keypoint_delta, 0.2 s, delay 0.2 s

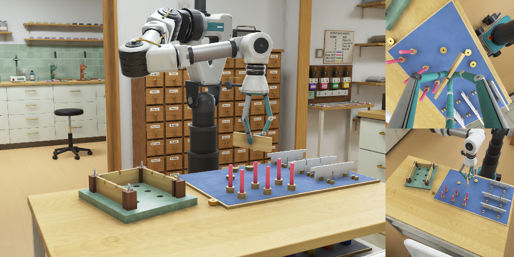R 187 251 1338, -2 100 1, 61 1 79, 3, tips 0 -11 199, 4 4 199, -5 4 199. Base. Camera 1145, 0 16 99, 100 0 0

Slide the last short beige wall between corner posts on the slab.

R403488406496501518504501493t500511496i491490495m507492496 B500500500
